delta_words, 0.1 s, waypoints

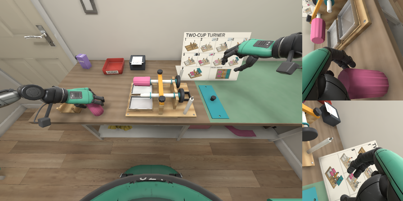R 352 251 398, 6 91 41, -69 -25 68, 41, tips 15 19 124, 24 75 126, 6 75 126, -10 40 66, -22 39 60. L -300 422 305, -10 93 35, -96 0 -28, 69, tips 15 -5 124, 23 -89 126, 6 -89 125, -10 -40 66, -21 -39 59. Base. Head 0 46. Camera 493, 0 78 62, 100 0 0

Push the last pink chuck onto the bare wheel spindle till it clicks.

R right 1 up 1 close 1t500500500i501500500m500500500l500500500 L down 3 tipaway 0 close 2t500497500i500502500m500503500r500500499l500500501 B500500500 E503497
